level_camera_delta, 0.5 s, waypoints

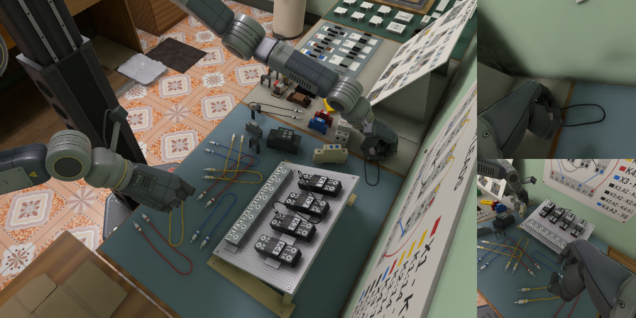R -165 603 366, 13 94 33, 94 -1 -35, 9, tips 18 30 107, 18 64 108, 6 43 74, -10 40 66, -21 39 59. L 350 739 527, 3 97 -25, -100 0 -9, 0, tips 18 -39 106, 20 -51 108, 6 -44 69, -10 -40 61, -21 -40 56. Base. Camera 734, -4 80 59, 100 5 0

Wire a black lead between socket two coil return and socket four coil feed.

R500500500t500501500i500500500m500500500r500500500l499500500 L499490501500500500500t500496498i501505497m500499496r500499497l500499496 B500500500
